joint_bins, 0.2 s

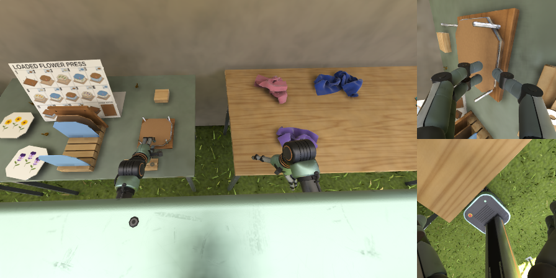R joints -21 14 121 13 -99 139, 300 -284 95, 0 -1 -100, -67 -74 1, 126, tips 0 -98 130, 12 96 133, -12 96 132. L joints -20 6 100 6 -32 0, 468 264 57, 74 -1 -67, -67 1 -74, 14, tips 0 18 146, 12 -14 146, -12 -14 146. Torso joints 862. Base. Camera 114 -2 803, 45 -1 -89, -3 -100 0

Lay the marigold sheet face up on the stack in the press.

128 128 128 128 128 128 255 128 128 128 128 128 128 128 128 128 117 132 158 126 109 135 29 128 128 128 128 128 128 128 128 128 128 128 128 128
